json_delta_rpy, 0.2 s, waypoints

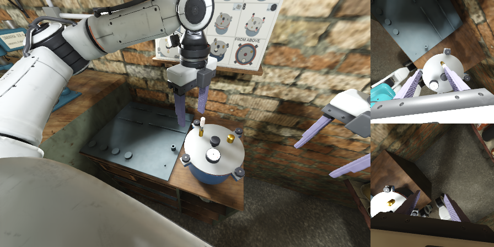R 440 -216 268, 0 0 -100, -66 -75 0, 80. L 425 141 292, 1 -1 -100, 93 -36 1, 80. Base. Head 25 46. Camera 143 34 567, 63 29 -72, 42 -91 0

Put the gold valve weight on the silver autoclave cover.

{"right": {"position": {"x": 0.0, "y": 0.0, "z": -0.3}, "rotation": {"roll": -0.1, "pitch": 0.0, "yaw": 0.1}}, "left": {"position": {"x": -25.8, "y": 58.7, "z": 7.3}, "rotation": {"roll": 0.3, "pitch": 0.6, "yaw": 0.0}}, "base": {"forward": -0.1, "left": 0.0, "turn_left": 0.0}}
